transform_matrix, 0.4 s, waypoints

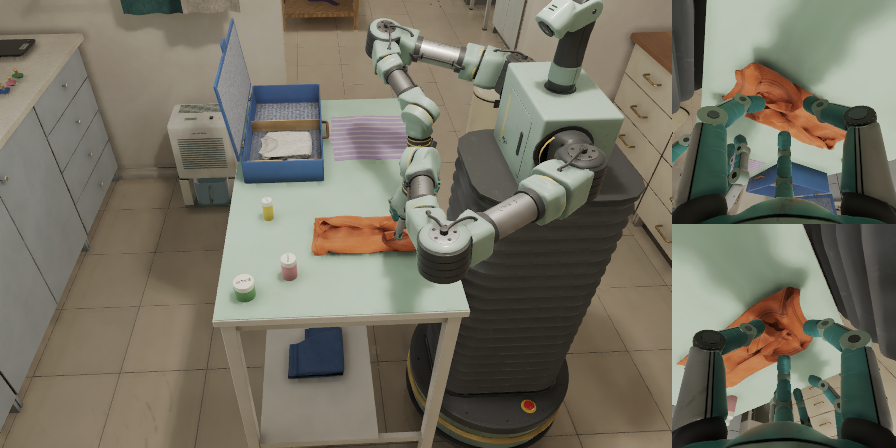R 314 -44 944, -3 12 -99, -43 90 12, 50, tips 0 -33 147, 28 17 147, -28 16 147. L 361 73 941, 4 -24 -97, 47 86 -20, 50, tips 0 33 146, 29 -16 146, -29 -16 146. Base. Camera 573 1094 1855, -3 -75 -66, -100 4 -1
right matrix: -0.904 -0.427 -0.029 0.314 -0.427 0.896 0.124 -0.044 -0.027 0.125 -0.992 0.944; gripper: 0.050; thumb: 0.000 -0.033 0.147; index: 0.028 0.017 0.147; middle: -0.028 0.016 0.147
left matrix: -0.881 0.471 0.040 0.361 0.449 0.860 -0.242 0.073 -0.149 -0.195 -0.969 0.941; gripper: 0.050; thumb: 0.000 0.033 0.146; index: 0.029 -0.016 0.146; middle: -0.029 -0.016 0.146
base: 0.000 0.000 0.000

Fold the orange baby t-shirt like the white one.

right matrix: -0.964 -0.265 -0.003 0.298 -0.259 0.943 0.210 -0.068 -0.053 0.204 -0.978 0.940; index: 0.029 0.016 0.147; middle: -0.029 0.016 0.146
left matrix: -0.966 0.258 -0.005 0.310 0.254 0.945 -0.207 0.069 -0.049 -0.201 -0.978 0.940
